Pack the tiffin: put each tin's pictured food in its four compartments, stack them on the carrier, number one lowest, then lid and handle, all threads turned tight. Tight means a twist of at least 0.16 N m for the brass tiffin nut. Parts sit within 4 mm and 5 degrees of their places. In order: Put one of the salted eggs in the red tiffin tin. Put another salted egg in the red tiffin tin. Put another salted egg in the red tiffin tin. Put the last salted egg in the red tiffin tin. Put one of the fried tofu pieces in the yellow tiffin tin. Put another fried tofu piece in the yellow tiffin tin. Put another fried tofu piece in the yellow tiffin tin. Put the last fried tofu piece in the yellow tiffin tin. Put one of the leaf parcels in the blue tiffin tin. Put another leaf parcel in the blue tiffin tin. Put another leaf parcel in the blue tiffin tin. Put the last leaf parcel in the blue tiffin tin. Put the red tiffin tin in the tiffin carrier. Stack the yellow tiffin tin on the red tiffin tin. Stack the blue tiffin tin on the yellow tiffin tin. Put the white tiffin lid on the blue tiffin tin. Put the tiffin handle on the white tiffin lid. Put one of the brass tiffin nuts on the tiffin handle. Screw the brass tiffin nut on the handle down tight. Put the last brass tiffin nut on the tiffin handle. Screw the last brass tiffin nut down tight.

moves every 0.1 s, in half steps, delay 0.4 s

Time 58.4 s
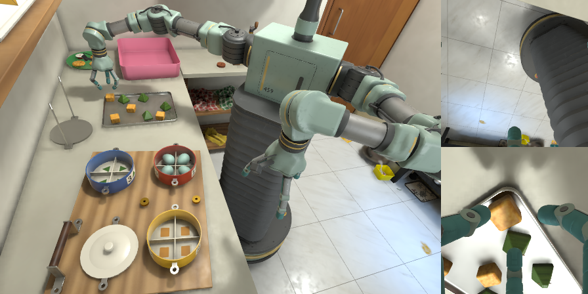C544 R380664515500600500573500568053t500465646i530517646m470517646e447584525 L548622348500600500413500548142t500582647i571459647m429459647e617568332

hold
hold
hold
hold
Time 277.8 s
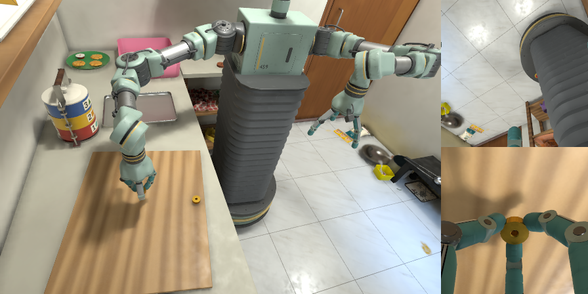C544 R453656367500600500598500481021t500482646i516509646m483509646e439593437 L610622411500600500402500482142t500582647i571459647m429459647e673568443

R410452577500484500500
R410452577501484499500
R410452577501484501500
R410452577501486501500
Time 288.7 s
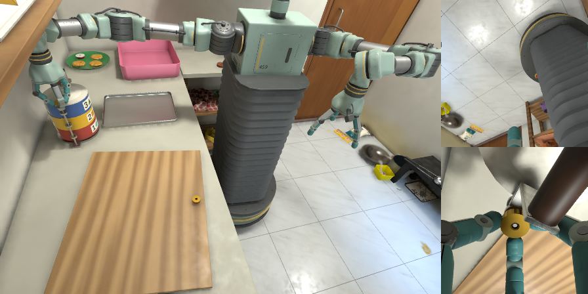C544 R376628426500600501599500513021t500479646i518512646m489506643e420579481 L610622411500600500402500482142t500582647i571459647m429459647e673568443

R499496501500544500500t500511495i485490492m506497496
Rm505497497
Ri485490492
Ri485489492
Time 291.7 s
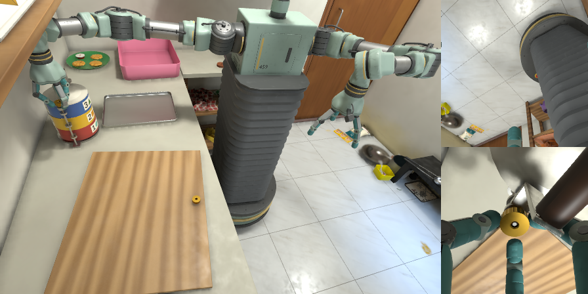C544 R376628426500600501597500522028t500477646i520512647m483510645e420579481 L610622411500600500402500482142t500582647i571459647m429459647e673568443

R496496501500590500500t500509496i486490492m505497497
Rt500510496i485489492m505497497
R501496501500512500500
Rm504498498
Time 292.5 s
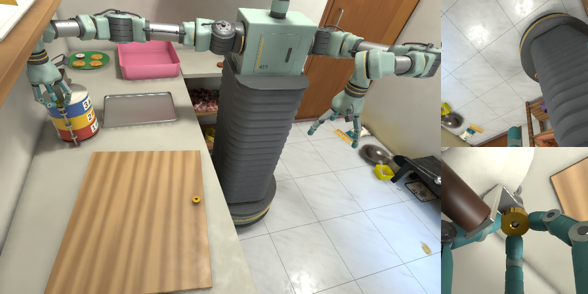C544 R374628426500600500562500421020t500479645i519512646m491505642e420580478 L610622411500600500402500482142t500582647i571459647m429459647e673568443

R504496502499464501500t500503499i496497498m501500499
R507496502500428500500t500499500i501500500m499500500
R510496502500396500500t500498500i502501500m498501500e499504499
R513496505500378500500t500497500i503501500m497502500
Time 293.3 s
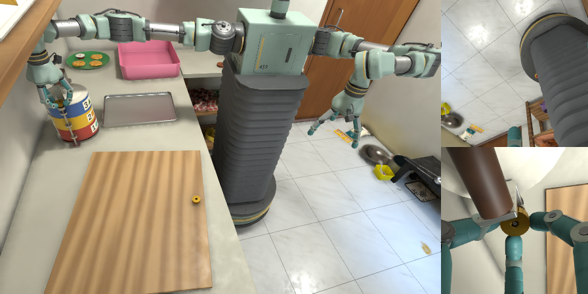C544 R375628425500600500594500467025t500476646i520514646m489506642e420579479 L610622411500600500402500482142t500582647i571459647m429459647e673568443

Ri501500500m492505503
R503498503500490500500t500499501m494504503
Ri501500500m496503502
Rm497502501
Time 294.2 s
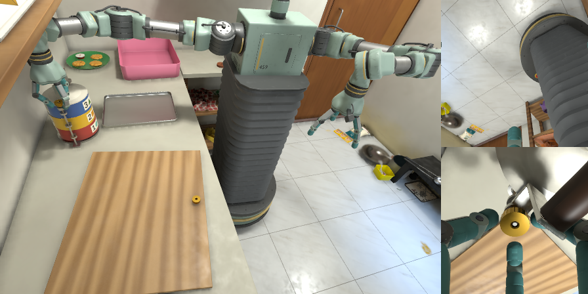C544 R377628427500600500590499543036t500474647i523514646m478513646e420577482 L610622411500600500402500482142t500582647i571459647m429459647e673568443

R499498499500556500500t500508497i491495496m508495497
R497498497500598500500t500513494i486491492m513492493
R494498497500628500500t500513494i484491491m513493493
R493496498500636500500t500514494i484489492m509495495
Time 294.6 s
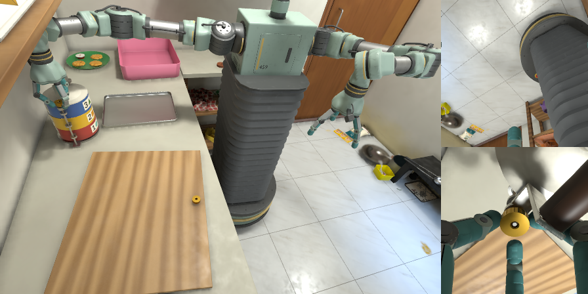C544 R377628427500600500591500541030t500477647i520512647m481511646e420577483 L610622411500600500402500482142t500582647i571459647m429459647e673568443

R493496501500638500500m505497498e499516479
R494496503500630500500i485487492
R497496503500590500500t500511496i488488494m503498499
Rt500512495i487487493m504497498
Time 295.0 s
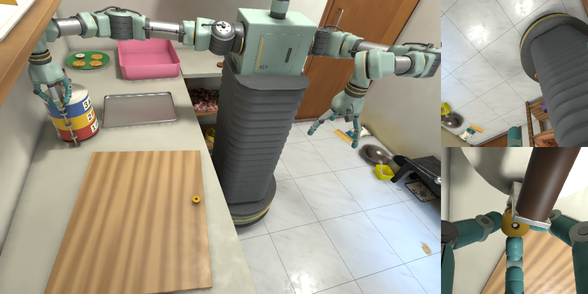C544 R375629426500600500598500482020t500480646i518513646m490506642e420578480 L610622411500600500402500482142t500582647i571459647m429459647e673568443

Rt500513494i486487492m505497497
Rt500511496i489489494m502499499
Rt500509496i491490495m500501500
R504496502500498500500t500507497i493492496m501500500
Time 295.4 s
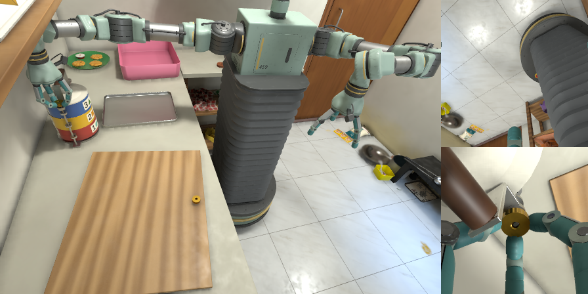C544 R374628426501600500565499424019t500479646i518513646m491506642e420580478 L610622411500600500402500482142t500582647i571459647m429459647e673568443

R504496502500486500500t500503499i497497499m501500500
R506496500499466501500t500499500i500501500m500500499
R508496500499430501500t500498500i502501500m499501500
R510498502499400501500t500498500i503501500m497502500
R511498506500380500500t500497499i504502499m496502500
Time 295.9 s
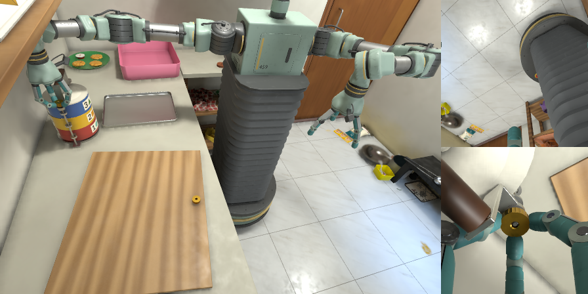C544 R374628426501600500563500422021t500478647i518512646m490506643e420580478 L610622411500600500402500482142t500582647i571459647m429459647e673568443

R511496509500374500500i503501500
R511496509500372500500m494503501
R511496509500378500500m493504503e498500507
R507496507500416500500i501499500m492504503
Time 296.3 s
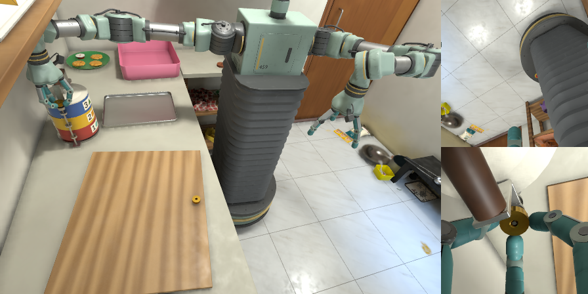C544 R375628425500600500591500458026t500475647i520514646m489507643e420579480 L610622411500600500402500482142t500582647i571459647m429459647e673568443

R504496504500458500500m494503503
hold
R503498503m498502501
hold
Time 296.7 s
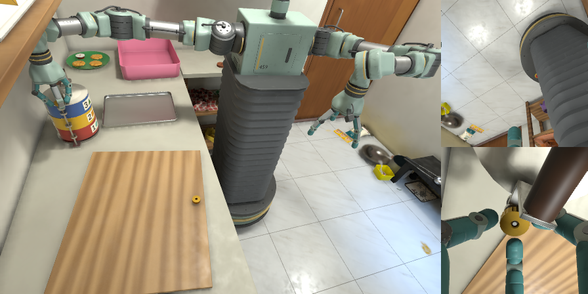C544 R377628427500600500594500534033t500473646i522514646m482510644e420578482 L610622411500600500402500482142t500582647i571459647m429459647e673568443

hold
Rt500503500i497498500m503498500
R503496503500504500500t500504500
R501496501500508500500i497498500m504498500
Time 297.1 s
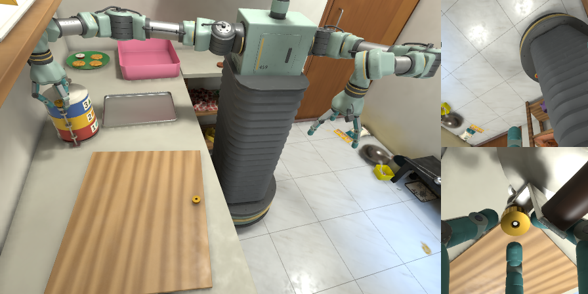C544 R377628427500600500590500543037t500473646i523514646m478513646e420578482 L610622411500600500402500482142t500582647i571459647m429459647e673568443

R501498501500518500500t500504500i496498500m504498500
R500498500500556500500t500499500i500499500m501499500
R496498498500598500500t500503499i495497498m504498498
R494496497499628501500t500507497i491495495m507495496
R493496498499636501500t500510496i487493494m510494495
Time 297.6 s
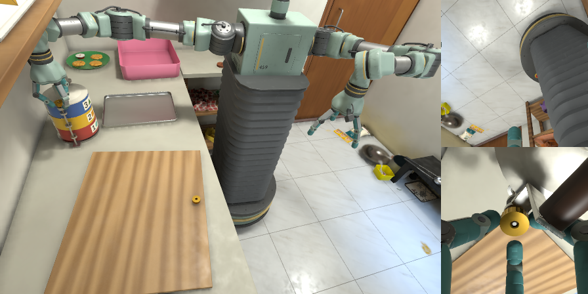C544 R377628427500600501591500541031t500476646i521512646m480512646e420578482 L610622411500600500402500482142t500582647i571459647m429459647e673568443

R492496500500636500500t500507497i490494495m506496497
R493496501500628500500t500508497i489493495m504498498
R497496503500590500500t500509496i488491494m504498498
R500496503t500510496i486490493m505497498
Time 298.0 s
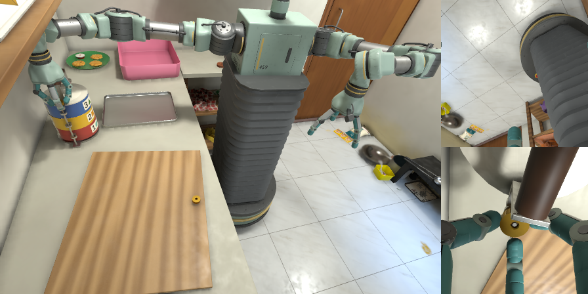C544 R376628426500600500598500481025t500478646i519512646m486508644e420579480 L610622411500600500402500482142t500582647i571459647m429459647e673568443

Ri485490492m505497497
hold
Ri486490493m504498498
Rt500508497i489492495m503499499
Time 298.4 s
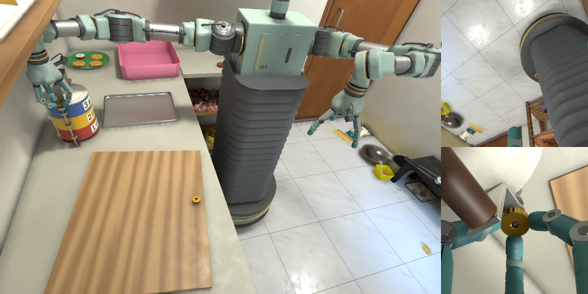C544 R374628426500600500563500423020t500478646i519512646m490506642e420580478 L610622411500600500402500482142t500582647i571459647m429459647e673568443

R504496502500484500500t500503499i496497499m501500500
R504496502500464500500t500499500i501500500m499500500
R508496500500428500500t500498500i502501500m498501500
R511496503500398500500t500497500i503501500m497502500
R513496505499378501500e497498511
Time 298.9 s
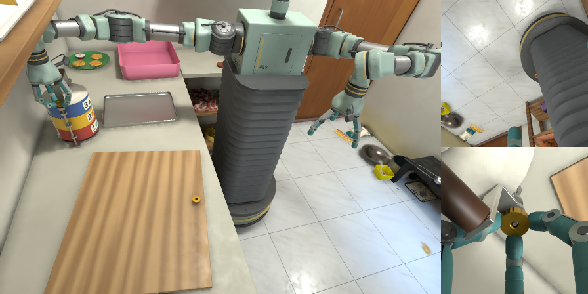C544 R374628426500600500562500421020t500478646i519512646m491505642e420580478 L610622411500600500402500482142t500582647i571459647m429459647e673568443

R513496507499374501500e497500511
R511496509499372499500m494504502e500502508
R510498510500380500500t500499500i501500500m492505503
R507498507500416500500m492505503
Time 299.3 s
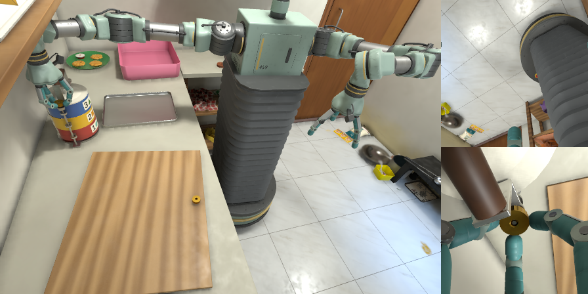C544 R375628425500600500586500450025t500475646i520513646m489506642e420579479 L610622411500600500402500482142t500582647i571459647m429459647e673568443

Ri501500500m494504502
R503496503500490500500
R503496503m497502501
Rm498501501
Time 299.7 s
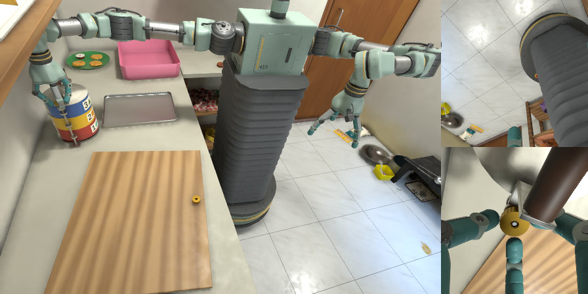C544 R377628426500600500594500534032t500474646i522513646m482510644e420578482 L610622411500600500402500482142t500582647i571459647m429459647e673568443

Rt500503500i497498500m502499501
Rt500504500i496498500
Ri496498500m504498500
R501496501500506500500t500504500i496498500m504497500
R501496501500518500500t500502499i496497498m504498498
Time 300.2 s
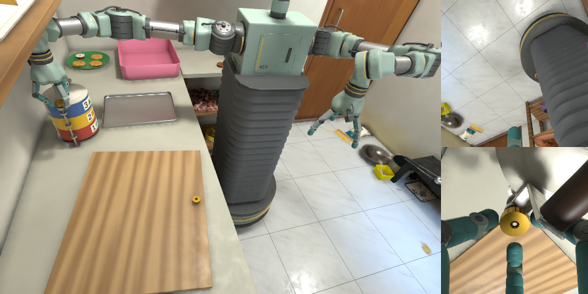C544 R377628427500600500591500542037t500474646i523513646m477513646e420578482 L610622411500600500402500482142t500582647i571459647m429459647e673568443

R500498500500558500500t500506497i491494495m508495496
R497498497500598500500t500510495i486491492m512493493
R494496497500626500500i486492493m510494495
R494496497500634500500t500510496i486491493m507496496
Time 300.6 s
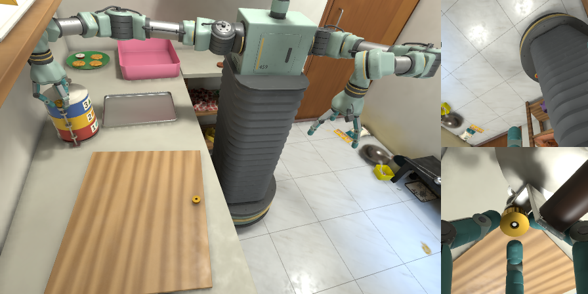C544 R377628427500600500591500541029t500477647i520512647m481511647e420578482 L610622411500600500402500482142t500582647i571459647m429459647e673568443

R492496500499638501500t500511495i485489492m506497497
R493496501500630503500t500511496
R494496503500590500500m505497498
R499496501500544500500
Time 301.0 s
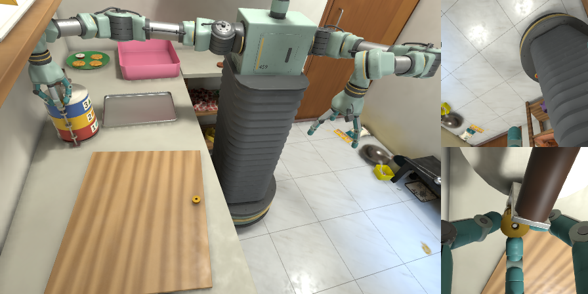C544 R376629426500600500600500493021t500478645i518512646m489506642e420579480 L610622411500600500402500482142t500582647i571459647m429459647e673568443

hold
hold
hold
R504496502500484500500t500509496i489491494m503498498
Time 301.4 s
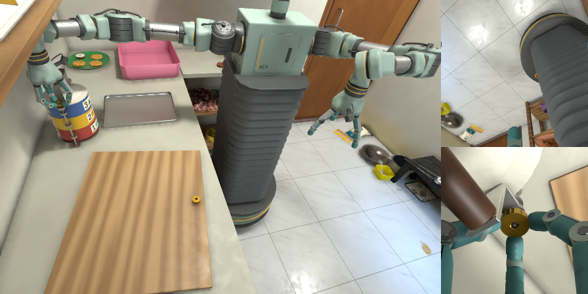C544 R374629426500600500566500425021t500479646i519512646m490506642e420579479 L610622411500600500402500482142t500582647i571459647m429459647e673568443

R504496502500464500500t500503499i496497498m501499499
R507496502499428501500t500499500i501500500m499500500
R510496502499396501500t500498500i502501500m499501500e497502506
R513496505500376500500t500497500i503501500m497502500e498502504
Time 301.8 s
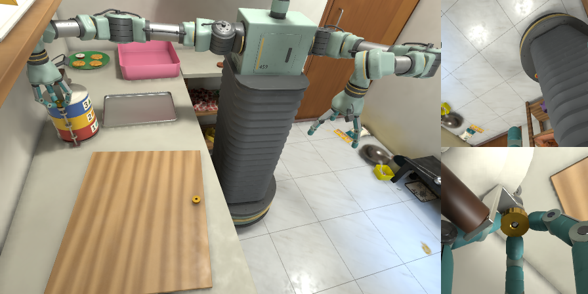C544 R374629426500600500563500422020t500478646i519512646m490506642e420580478 L610622411500600500402500482142t500582647i571459647m429459647e673568443

R513496505499372499500
R511496509500372500500
R511496509500378500500m494504502
R508496509500416500500m492505503
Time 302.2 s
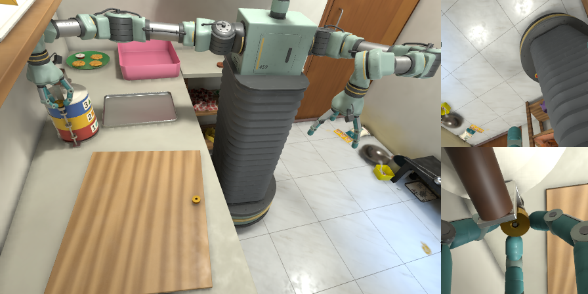C544 R375628426500600500594500467025t500476646i521513646m489506642e420579480 L610622411500600500402500482142t500582647i571459647m429459647e673568443

Rt500499500i501500500m492505503
R503498503499490499500m494503502
hold
Rm498501501
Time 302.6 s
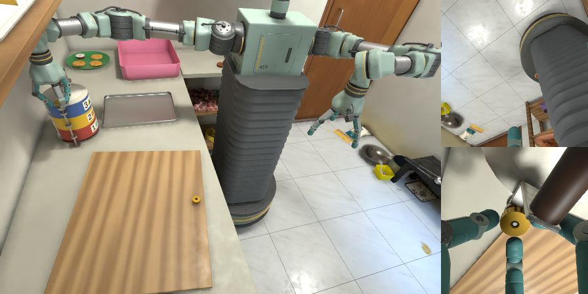C544 R377628426500600501594500534030t500474646i522513646m485509643e420578482 L610622411500600500402500482142t500582647i571459647m429459647e673568443

Rt500503501i497498501m502499501
Rt500504501
R501496504499502501500t500504500i496498500m504498500
R501496504499506501500t500505500i495497500m504498500
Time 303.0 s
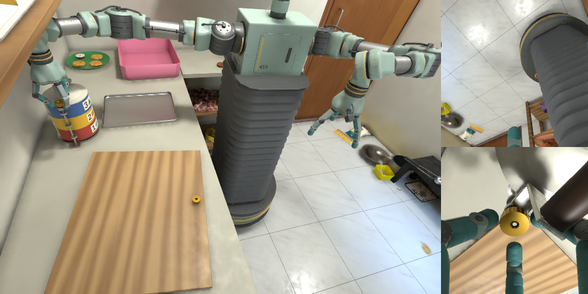C544 R377629427501600500590499543036t500473646i523513646m478513646e420578482 L610622411500600500402500482142t500582647i571459647m429459647e673568443

R501496501500518500500t500505498i494496497m505497498
R500496500500556500500t500510496i488493494m510494495
R497498497500598500500t500513493i484490491m513492492
R494496497500628500500t500510495i487492493m508495495
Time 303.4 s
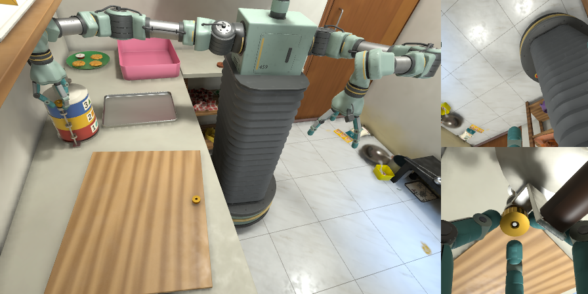C544 R377628427500600500591500542030t500477647i520512647m481511646e420578483 L610622411500600500402500482142t500582647i571459647m429459647e673568443

R494496497500636500500t500511495i487490492m505497497
R494494500500638500500t500511495i486488492
R493494501501630501500m505498498
R497494503500590500500
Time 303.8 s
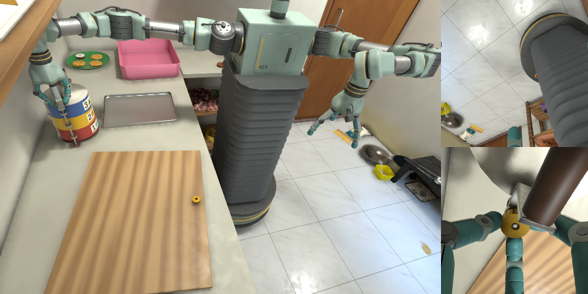C544 R376629426500600500600500503021t500479646i518512646m489506642e420578482 L610622411500600500402500482142t500582647i571459647m429459647e673568443

R500496503500544500500
hold
Rt500512495i487487492
hold
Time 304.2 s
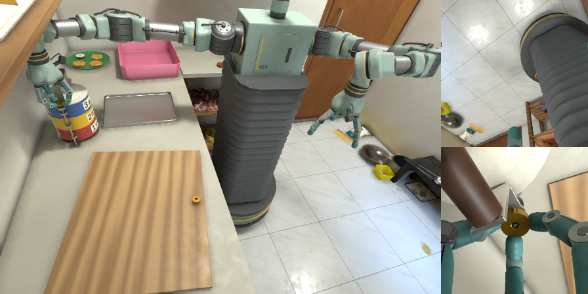C544 R374629426500600500566500425020t500479646i518512646m490505642e420579478 L610622411500600500402500482142t500582647i571459647m429459647e673568443

R501494501499496501500t500509496i490490494m503499498
R504494502499484501500t500503499i496497499m501500500e499510493
R504496502500466500500t500499500i500501500m499501500
R508496503500430500500t500498500i501501500m498501501
R511496503500398500500t500497499i503501499m497502500
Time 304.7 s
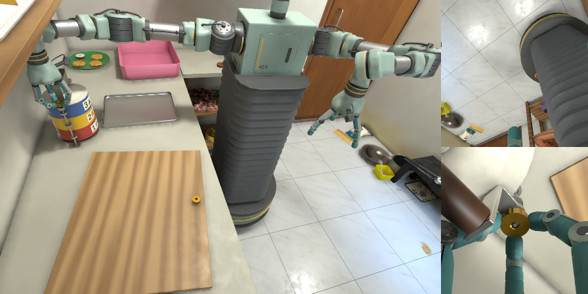C544 R374629426501600500562500421020t500478646i518512646m490505642e420579478 L610622411500600500402500482142t500582647i571459647m429459647e673568443

R513496505499378501500m497502500
R513496507500372500500t500498500i503501500
R511496509500372500500m494503502
R511498509500378500500i501500501m492504503e498498510
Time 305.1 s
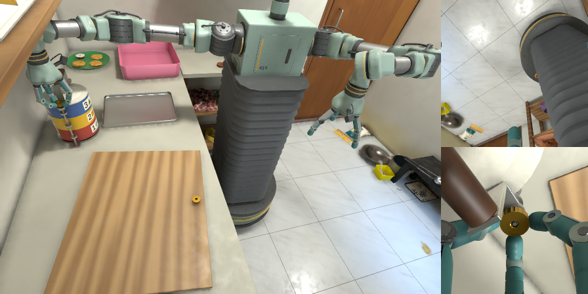C544 R374629426501600500576500435023t500476646i519513646m490506642e420580478 L610622411500600500402500482142t500582647i571459647m429459647e673568443

R507498507500416500500i501500500m492505503
Rm494504502
R503498503500490500500m496502502
Rm498501501
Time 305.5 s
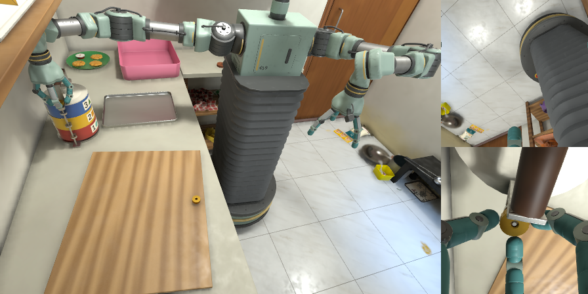C544 R376628426500600500599500517031t500474646i522514646m485509643e420578482 L610622411500600500402500482142t500582647i571459647m429459647e673568443

R503496503
Rm499501500
hold
Rt500504500i497497500m503498500
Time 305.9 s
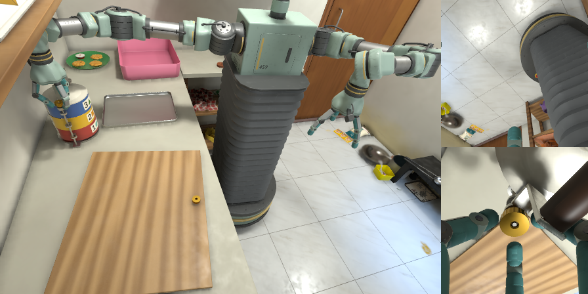C544 R377629427500600501590500543037t500474646i523514646m478513646e420578482 L610622411500600500402500482142t500582647i571459647m429459647e673568443

R503498503500502500500
R501498501500504500500t500504500
R501498501500510500500t500499500i497498500m504498500
R500496500500536500500t500501500i499500500m501500500
R499496499499578501500t500505498i493496497m505497497
R494496497499614501500t500508497i491495496m507496496
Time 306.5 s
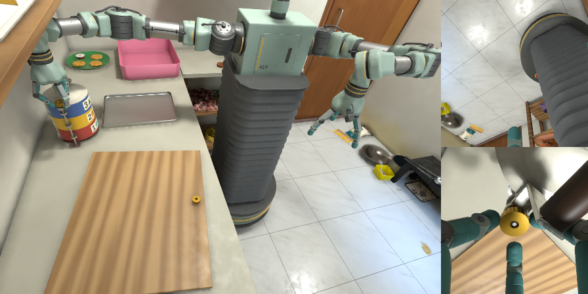C544 R377628427500600500590500543033t500476646i521512646m479512646e420578482 L610622411500600500402500482142t500582647i571459647m429459647e673568443

R493498498500632500500t500506498i492495497m506497498
R492496500500636500500i493495497m503498499
R493496501500638500500t500505498i492493496m502499499
R494496503500612500500t500506498
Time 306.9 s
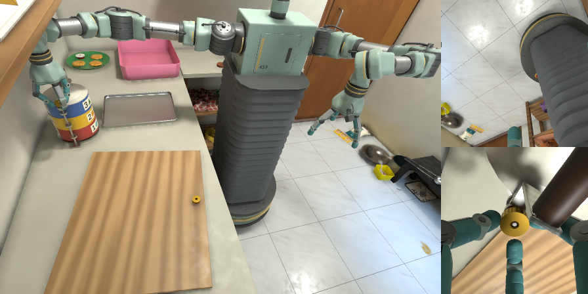C544 R376628426500600500599500513027t500477646i520512646m483510645e420579481 L610622411500600500402500482142t500582647i571459647m429459647e673568443

R498496504500566500500t500507497i491493495m503498498
Rt500509496i489492494m504498498
R503496503
Rt500510496i488491494m503498499
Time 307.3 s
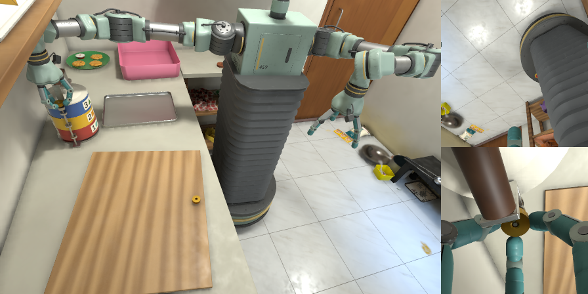C544 R374629426500600500582500443023t500478646i519512646m487507643e420579479 L610622411500600500402500482142t500582647i571459647m429459647e673568443

Rt500511496i487490494m504498499
R503496503500492500500t500505498i493495497m502499499
R504496502500478500500t500499500i500499500m499500500
R507498502500450500500t500498500i501501500m498501500
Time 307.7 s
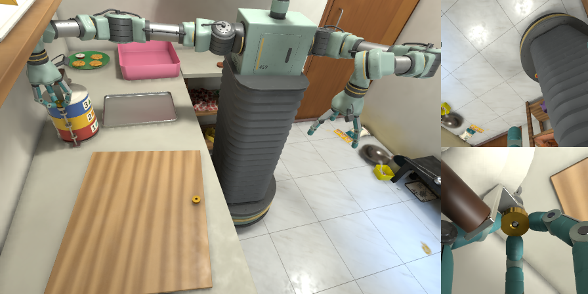C544 R374629426500600500562500422020t500479646i518512646m490506641e420580478 L610622411500600500402500482142t500582647i571459647m429459647e673568443

R510496502499414501500t500497500i503501500m497502500
R513496505499388501500e496502507
R511496506499376501500
R513498507500372500500m496503501
R511498509500370500500t500499500i501500500m493504503
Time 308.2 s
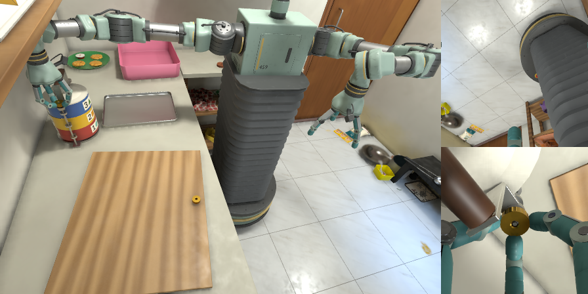C544 R374629426501600500576500435023t500476646i519513646m490506642e420579479 L610622411500600500402500482142t500582647i571459647m429459647e673568443

R510496507500396500500m492505504
R506496506499438499500t500498500i502500500m493504503
Rm495503502
hold
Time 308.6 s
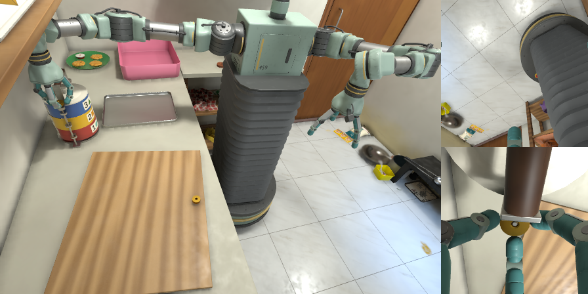C544 R376629426500600500600500507028t500475646i521514646m486508642e420578481 L610622411500600500402500482142t500582647i571459647m429459647e673568443

Rm498501501
Rt500500501
Rt500504501i497498501m503498501
R501496504500502500500
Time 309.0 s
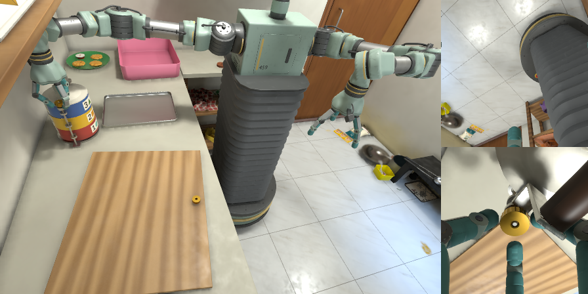C544 R377628427500600500590500543036t500473646i523514646m479512646e420577482 L610622411500600500402500482142t500582647i571459647m429459647e673568443

R501496504500504500500t500505500i496498500m504497500
R503496503500510500500t500505500i495497500m504497500
R501498501501536501500t500506498i494496497m506496497
R499498499501578501500t500510495i488493494m511494494
R494498497500614500500t500512494i485491492m513493493
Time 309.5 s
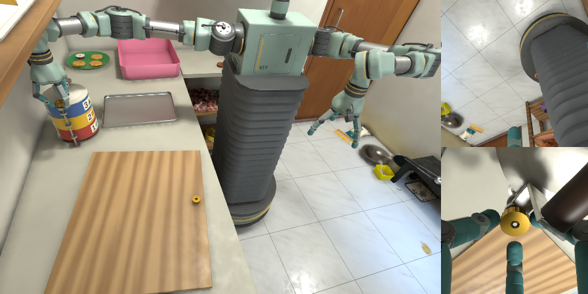C544 R377628427501600500591499542032t500476647i521512647m480512647e420578482 L610622411500600500402500482142t500582647i571459647m429459647e673568443

R494496497499632501500t500511495i487492493m509495495
R494496500499638501500t500511495i486490492
R493496501500638500500i485489492m506497497
R494496503500612500500t500512495
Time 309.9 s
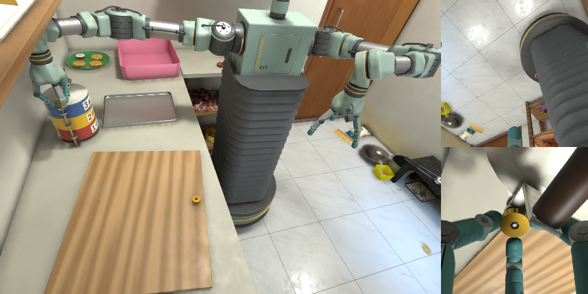C544 R376629426500600501599500513022t500479646i519512646m488507643e420578481 L610622411500600500402500482142t500582647i571459647m429459647e673568443

R499496501500566500500
hold
hold
Ri486488492
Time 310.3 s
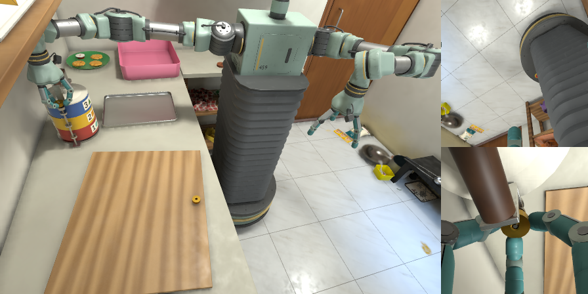C544 R374629426501600500575500434021t500479646i518512646m490506642e420579479 L610622411500600500402500482142t500582647i571459647m429459647e673568443

hold
R503494500499490501500t500506498i493494497m503499499
R504496502499476501500t500501500i499501500m500500501
R507496502500448500500t500499500i501501500m499501500
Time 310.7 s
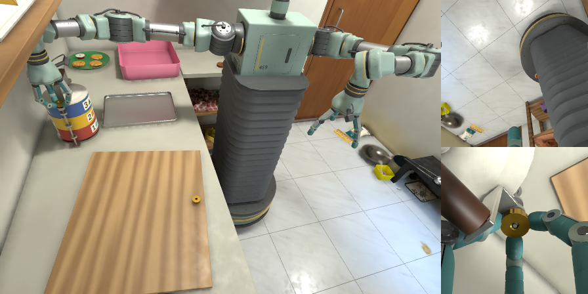C544 R374629426500600500562500421020t500479646i519511646m490506642e420579478 L610622411500600500402500482142t500582647i571459647m429459647e673568443

R510496502500414500500t500498500i502502500m498502500
R513496502500386500500t500497499i503501499m497502499
R513496505500374500500t500498499i503501500
R511496509500372500500i501501500
R510496510499372499500t500499500i501500500m494503502
